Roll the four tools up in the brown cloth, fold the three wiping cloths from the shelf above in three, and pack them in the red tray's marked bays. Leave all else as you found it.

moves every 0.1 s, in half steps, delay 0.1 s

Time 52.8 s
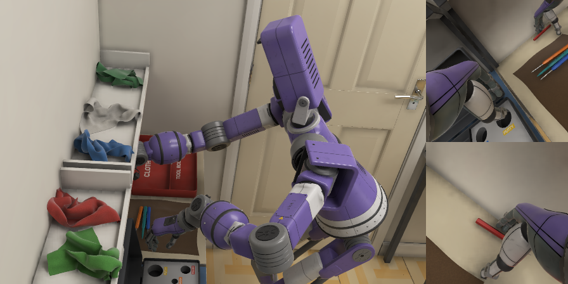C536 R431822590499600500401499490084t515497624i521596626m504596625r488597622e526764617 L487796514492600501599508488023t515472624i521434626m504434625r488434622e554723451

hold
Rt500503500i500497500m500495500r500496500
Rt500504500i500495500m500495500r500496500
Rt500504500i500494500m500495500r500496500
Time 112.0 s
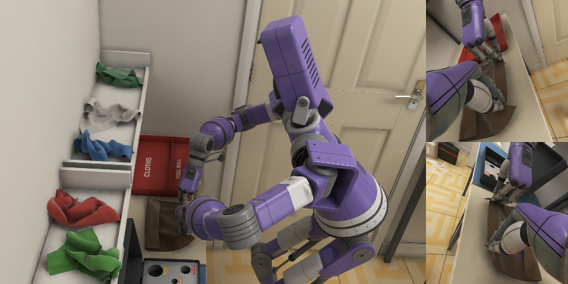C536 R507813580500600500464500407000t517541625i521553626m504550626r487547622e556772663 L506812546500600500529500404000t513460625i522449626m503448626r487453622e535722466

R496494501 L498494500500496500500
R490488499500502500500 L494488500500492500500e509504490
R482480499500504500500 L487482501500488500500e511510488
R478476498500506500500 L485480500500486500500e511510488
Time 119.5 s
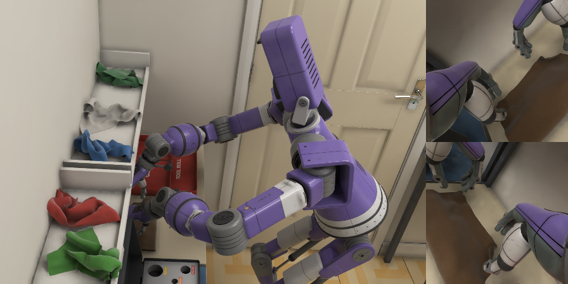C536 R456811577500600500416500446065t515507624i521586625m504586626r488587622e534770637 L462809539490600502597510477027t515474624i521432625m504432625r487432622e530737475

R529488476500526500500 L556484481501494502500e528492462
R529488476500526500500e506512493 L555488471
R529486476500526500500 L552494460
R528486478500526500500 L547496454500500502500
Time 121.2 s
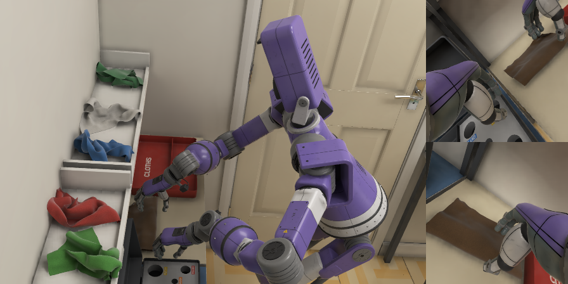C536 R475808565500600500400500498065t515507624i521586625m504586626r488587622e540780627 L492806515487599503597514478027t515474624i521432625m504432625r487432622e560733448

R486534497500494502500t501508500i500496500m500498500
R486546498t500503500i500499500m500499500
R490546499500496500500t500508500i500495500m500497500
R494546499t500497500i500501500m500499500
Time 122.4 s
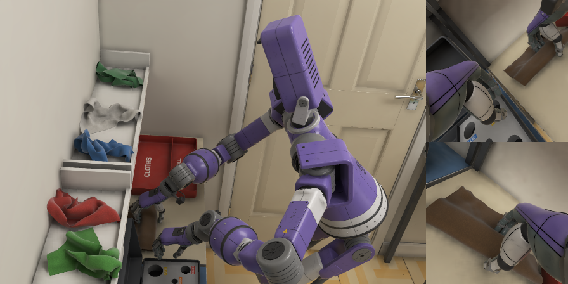C536 R472822565500600500400500495058t515510625i521583625m504583626r488584622e543782626 L492806515487599503597514478027t515474624i521432625m504432625r487432622e560733448

Rt500511500i500488500m500488500r500488500
R500502500t500499500i500498500m500487500r500488500
Rt500506499i500498499m500498499r500497499
Rt500515498i500495499m500498498r500499499
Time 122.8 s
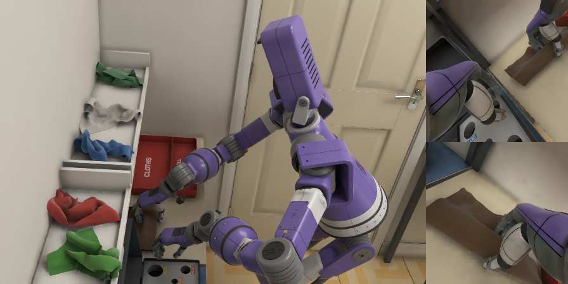C536 R472822565499600500400499495051t516509625i521576626m504574627r488571622e543782626 L492806515487599503597514478027t515474624i521432625m504432625r487432622e560733448

Rt500522497i500492498m501498497
Ri500492499
Ri500491499m501495499r500498500
R498504500
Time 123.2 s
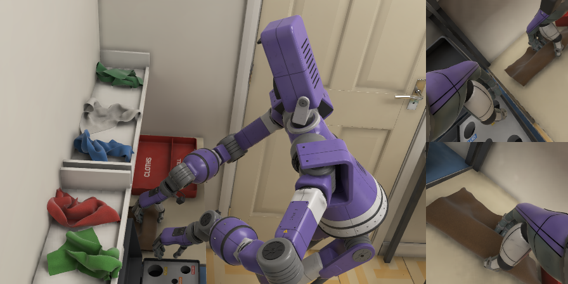C536 R472822565499600500400499495049t516512624i521577625m504576625r488573622e543782626 L492806515487599503597514478027t515474624i521432625m504432625r487432622e560733448

hold
R498502500
R498502501
R496502501
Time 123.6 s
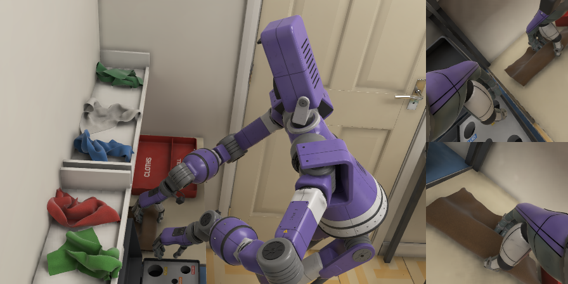C536 R471822565499600500400499495049t516512624i521577625m504576625r487573622e543782626 L492806515487599503597514478027t515474624i521432625m504432625r487432622e560733448

Rt500514498i500494499m500496499
Rt500510500i500496500m500497500
R498502500
R496502499
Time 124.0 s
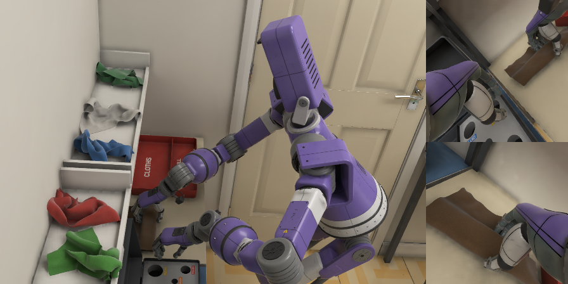C536 R471822565500600500400500495050t516511625i521577625m504576625r487573622e543782625 L492806515487599503597514478027t515474624i521432625m504432625r487432622e560733448

Rt500512498i500495499
Rt500514498
Rt500515498i500494499m500496499
Rt500516498
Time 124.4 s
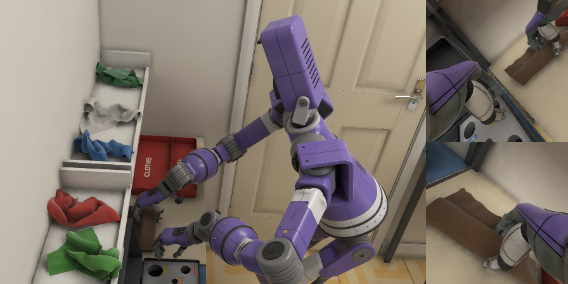C536 R471822565500600500400500495050t516512624i521576625m504576626r487573622e542782625 L492806515487599503597514478027t515474624i521432625m504432625r487432622e560733448

R500504500t500517498i500493499
Rt500516498
Rt500510499i500496499m500497499
R500502500t500512499
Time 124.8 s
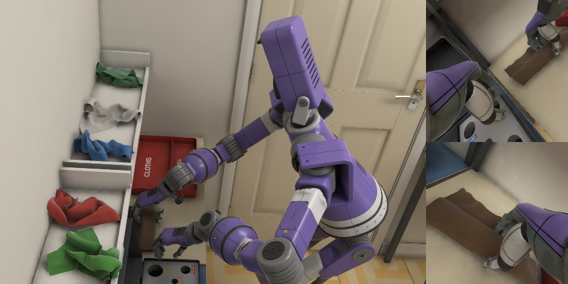C536 R471822565499600500400499495049t516512624i521576625m504576625r487573622e542782625 L492806515487599503597514478027t515474624i521432625m504432625r487432622e560733448

Rt500513499i500495500
Rt500515499i500494500
R500502500t500516498i500493499m500496499
Rt500517498
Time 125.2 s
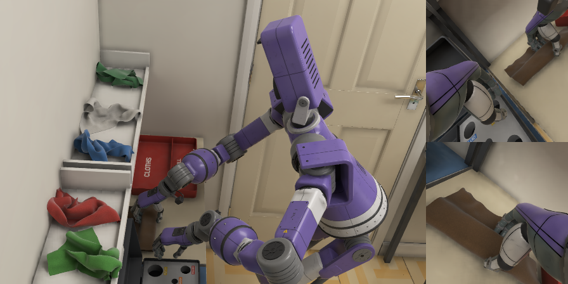C536 R471822565500600500400500495050t516512624i521577625m504576625r487573622e542782625 L492806515487599503597514478027t515474624i521432625m504432625r487432622e560733448

Rt500518498i499492499m500495499
Rt500519498i499491499
Rt501520497
Ri500491499
R500500500
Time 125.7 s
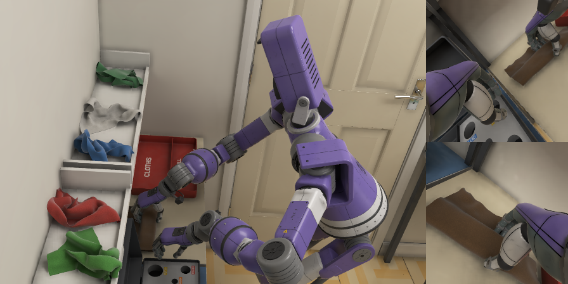C536 R471822565500600500400500495049t516512625i521576625m504576625r487573622e542782625 L492806515487599503597514478027t515474624i521432625m504432625r487432622e560733448

R500498500t500519498
R500496500t500512499i500494500m500496500r500497500
R501492502t500509500i500496500m500497500
R502486500t500509499i500496499r500497500
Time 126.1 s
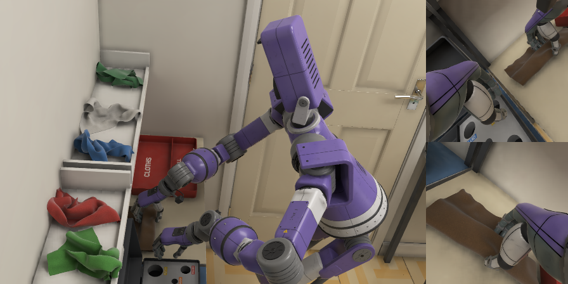C536 R471821564500600500400500495045t515515624i521575625m504575625r487573622e542782625 L492806515487599503597514478027t515474624i521432625m504432625r487432622e560733448

R504480501500500502500i500495499m500497499r500497500
R507476498499500504500t500507499i500495499m500496499r500496500
R509480498500500506500t500506499i500495500m500496500
R511482499500500506500t500506499i500495500m500496500r500497500
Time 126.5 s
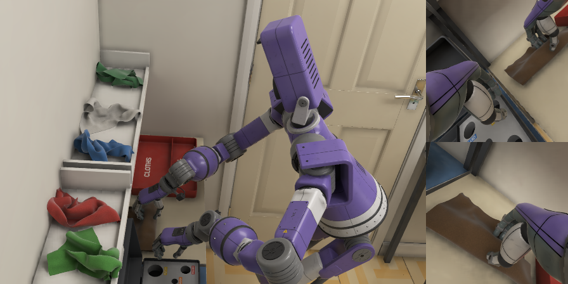C536 R471817565498600500400498495032t516524624i521570625m504572625r487569622e542782626 L492806515487599503597514478027t515474624i521432625m504432625r487432622e560733448

R511484499500500506500t500507499i500495500m500496500r500497500
R509488498500500506500t499499502i500499501m500497501r500494500
Rt499503502i500498501m500496501
R500498500t499500501i500497500m500496500
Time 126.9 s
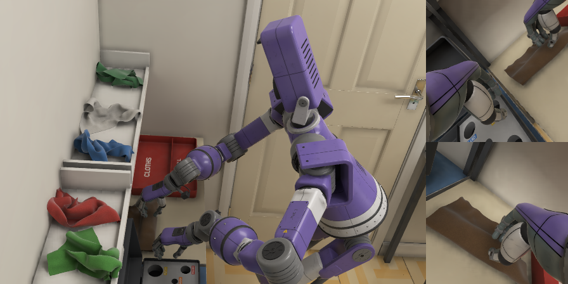C536 R473814564494600500400494494020t516531623i521565625m504567625r487564622e543782627 L492806515487599503597514478027t515474624i521432625m504432625r487432622e560733448

R500500500t500504500i500495500m500494500
Rt500503499i500498499m500499499
Rt501509498i500496499m500498499r500499500
Rt500501500i500499500m500498500
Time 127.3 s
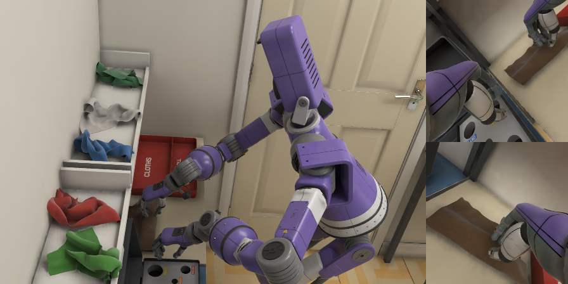C536 R474814564493600500400493494014t515532624i521561625m504562625r487561622e543782627 L492806515487599503597514478027t515474624i521432625m504432625r487432622e560733448

Rt500492501i500506501m500505501r500507500
Rt500484501i500513501m500511501r500512500
R498502501t500482500i500517500m500517500r500517500
R496502501t500482500i500518500m500518500
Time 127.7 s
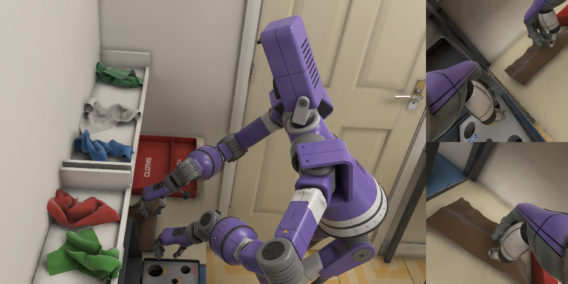C536 R474814564493600500400493494023t515528624i521566625m504566626r487566622e543782627 L492806515487599503597514478027t515474624i521432625m504432625r487432622e560733448

R496502501t500482500i500517500m500517500r500514500
R496502501r500513499
R495502503
R493502502
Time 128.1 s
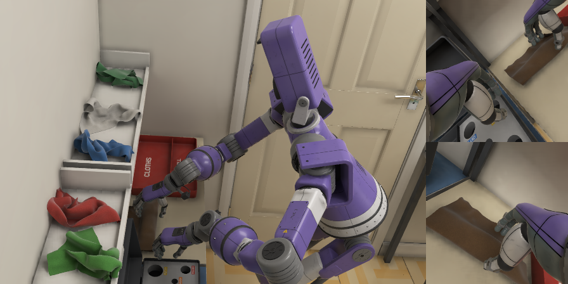C536 R473814564493600500400493494064t515507624i521587626m504587626r487584622e543782627 L492806515487599503597514478027t515474624i521432625m504432625r487432622e560733448

R493502502
R496502501
R498500501498500500500
R498500501
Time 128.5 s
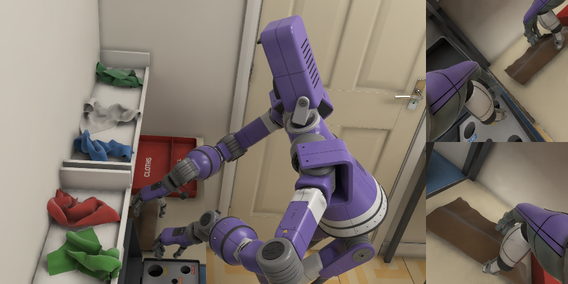C536 R472814565493600500400493494068t515505624i521588626m504588626r487589621e543782627 L492806515487599503597514478027t515474624i521432625m504432625r487432622e560733448

hold
hold
hold
R500510500
R500520500
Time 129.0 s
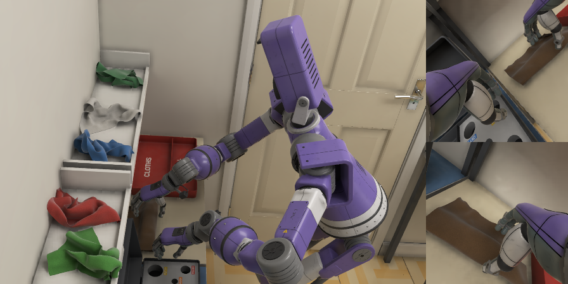C536 R471814565493600499400493494068t515505624i521588626m504588626r487589621e543782627 L492806515487599503597514478027t515474624i521432625m504432625r487432622e560733448

R500526500500500498500
R500524500
R500524498
R500522498
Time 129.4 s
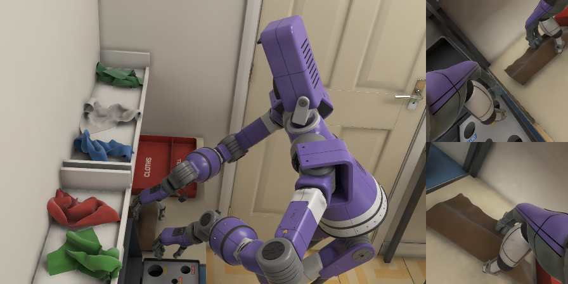C536 R471819565494600500400494494068t515505624i521588626m504588626r487589621e544783627 L492806515487599503597514478027t515474624i521432625m504432625r487432622e560733448

R500514500
hold
hold
R500500500
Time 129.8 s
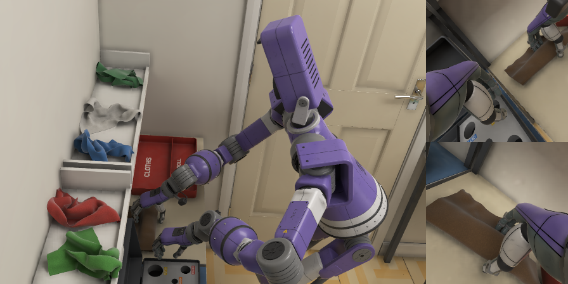C536 R471822565494600499400494494068t515505624i521588626m504588626r487589621e545784626 L492806515487599503597514478027t515474624i521432625m504432625r487432622e560733448

hold
R500504500
R500506500
R500508500
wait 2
R500508500502500500500
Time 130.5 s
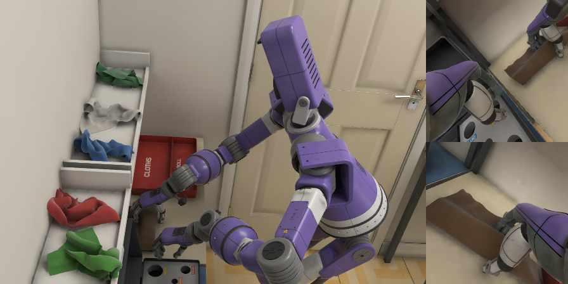C536 R471822565495600499400495494069t515505624i521588626m504588626r487589621e545784626 L492806515487599503597514478027t515474624i521432625m504432625r487432622e560733448

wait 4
Rt500501501
hold
hold
R502508500t500502500
Rt500501500i500498500m500497500r500497500
Rt500506500i500492500m500492500r500491500
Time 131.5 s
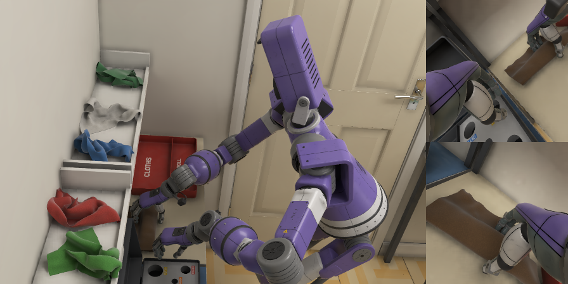C536 R471822565495600500400495494069t515504625i521588626m504588626r487589621e545783626 L492806515487599503597514478027t515474624i521432625m504432625r487432622e560733448

R500508502499500504500t500510500i500489500m500488500r500487500
Ri500489500m500488500r500488500
R500506502501500504500t501511500i500488500m500488500r500488500
R498508501t501511500i500488500m500487500r500488500
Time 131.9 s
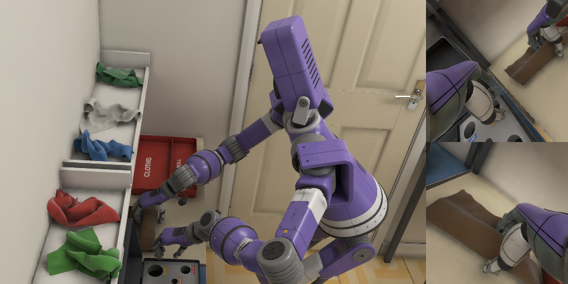C536 R471822564494600499400494494057t514506625i521578626m504577626r487577621e545784626 L492806515486599503597514478027t515474624i521432625m504432625r487432622e560733448

R498508501501500504500t500511500i500487500m500487500r500489500
Rt500511500i500487500m500487500r500489500
R498506501t500512500i500494500m500493500r500496500
R498508501501500504500t500502500i500493500m500494499r500495500
